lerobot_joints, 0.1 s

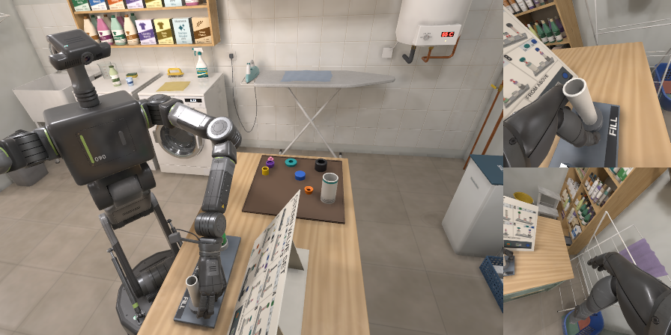R joints 112 43 -70 78 -103 97 -147, 544 -271 1319, 0 0 -100, 100 0 0, 96, tips 15 -12 123, 21 106 124, 4 106 125, -13 107 122, -28 104 102. L joints 89 20 -120 70 84 -19 55, 600 21 888, -9 -37 -92, -97 24 0, 60, tips 15 -9 125, 24 -84 125, 6 -84 125, -10 -40 62, -21 -40 57. Torso joints 348. Base. Camera 1071 -82 1654, -68 46 -57, 59 80 -6
{"right_j1.pos": 112.3, "right_j2.pos": 42.6, "right_j3.pos": -69.7, "right_j4.pos": 78.1, "right_j5.pos": -103.1, "right_j6.pos": 97.1, "right_j7.pos": -147.3, "right_grip.pos": 100, "right_thumb_x.pos": 14.9, "right_thumb_y.pos": -12.0, "right_thumb_z.pos": 123.1, "right_index_x.pos": 21.1, "right_index_y.pos": 105.6, "right_index_z.pos": 124.2, "right_middle_x.pos": 3.9, "right_middle_y.pos": 106.3, "right_middle_z.pos": 125.3, "right_ring_x.pos": -12.5, "right_ring_y.pos": 106.7, "right_ring_z.pos": 121.6, "right_little_x.pos": -28.2, "right_little_y.pos": 104.4, "right_little_z.pos": 102.2, "left_j1.pos": 88.7, "left_j2.pos": 19.9, "left_j3.pos": -120.1, "left_j4.pos": 70.3, "left_j5.pos": 83.9, "left_j6.pos": -18.8, "left_j7.pos": 55.1, "left_grip.pos": 62, "left_thumb_x.pos": 15.1, "left_thumb_y.pos": -8.8, "left_thumb_z.pos": 124.7, "left_index_x.pos": 23.6, "left_index_y.pos": -83.6, "left_index_z.pos": 125.3, "left_middle_x.pos": 6.1, "left_middle_y.pos": -83.8, "left_middle_z.pos": 125.2, "left_ring_x.pos": -9.9, "left_ring_y.pos": -40.1, "left_ring_z.pos": 62.5, "left_little_x.pos": -21.3, "left_little_y.pos": -39.5, "left_little_z.pos": 57.3, "t1.pos": 348.4, "forward.pos": 0.0, "left.pos": 0.0, "turn_left.pos": 0.0}

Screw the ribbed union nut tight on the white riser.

{"right_j1.pos": 112.3, "right_j2.pos": 42.6, "right_j3.pos": -69.7, "right_j4.pos": 78.2, "right_j5.pos": -103.1, "right_j6.pos": 97.1, "right_j7.pos": -147.2, "right_grip.pos": 100, "right_thumb_x.pos": 14.9, "right_thumb_y.pos": -12.0, "right_thumb_z.pos": 123.1, "right_index_x.pos": 21.1, "right_index_y.pos": 105.6, "right_index_z.pos": 124.3, "right_middle_x.pos": 3.9, "right_middle_y.pos": 106.3, "right_middle_z.pos": 125.3, "right_ring_x.pos": -12.6, "right_ring_y.pos": 106.7, "right_ring_z.pos": 121.6, "right_little_x.pos": -28.2, "right_little_y.pos": 104.3, "right_little_z.pos": 102.2, "left_j1.pos": 86.8, "left_j2.pos": 20.9, "left_j3.pos": -116.0, "left_j4.pos": 75.0, "left_j5.pos": 58.2, "left_j6.pos": -27.1, "left_j7.pos": 84.7, "left_grip.pos": 62, "left_thumb_x.pos": 15.1, "left_thumb_y.pos": -9.3, "left_thumb_z.pos": 124.7, "left_index_x.pos": 23.5, "left_index_y.pos": -83.7, "left_index_z.pos": 125.3, "left_middle_x.pos": 6.1, "left_middle_y.pos": -84.0, "left_middle_z.pos": 125.2, "left_ring_x.pos": -9.9, "left_ring_y.pos": -40.1, "left_ring_z.pos": 64.5, "left_little_x.pos": -21.3, "left_little_y.pos": -39.5, "left_little_z.pos": 59.3, "t1.pos": 348.8, "forward.pos": 0.0, "left.pos": 0.0, "turn_left.pos": 0.0}
